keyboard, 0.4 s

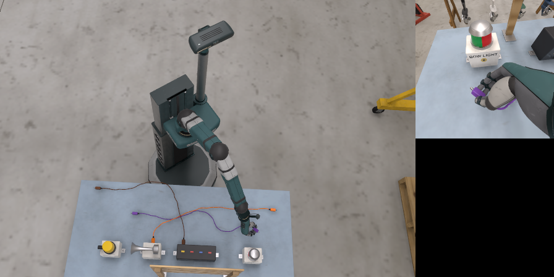R 392 2217 412, 67 74 5, -41 43 -80, 12, tips 15 29 124, 24 58 125, 6 55 125. Base. Camera 3116, 5 91 41, 100 -5 0

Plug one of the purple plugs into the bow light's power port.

> a8 f3 s4 i6 e14 l6 x12
